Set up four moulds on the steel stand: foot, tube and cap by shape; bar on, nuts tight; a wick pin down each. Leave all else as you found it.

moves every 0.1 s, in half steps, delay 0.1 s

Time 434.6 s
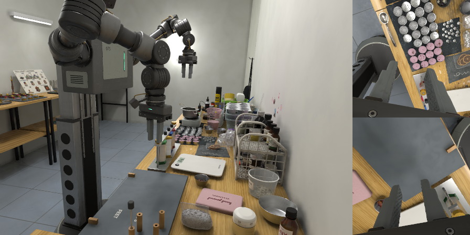C514 R482569443500600501418500557029e437473415 L516525611500600500574500433040e492441666

R487504380
R487506380
R487506383
R487508380
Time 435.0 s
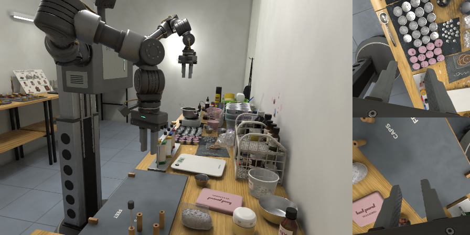C514 R480570418500600501418499557029e426475408 L516525611500600500574500433040e492441666

R487508380
R487510383
R487514383e497528494
R487518383e510534499
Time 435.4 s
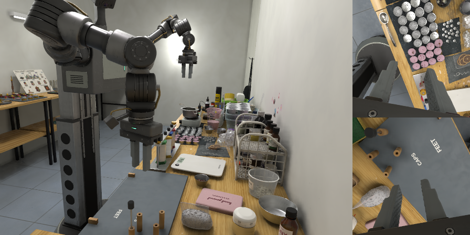C514 R477572391500600501418500557029e422480405 L516525611500600500574500433040e492441666

R487520397e520534503
R493522419e527530507
R497518452e520522506
R501510479e510514501
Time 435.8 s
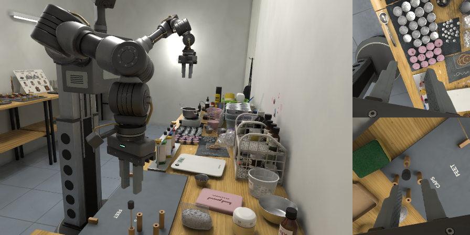C514 R475576375500600501418499557029e425485406 L516525610500600500574500433040e492441666

hold
hold
R499500501
R500502500
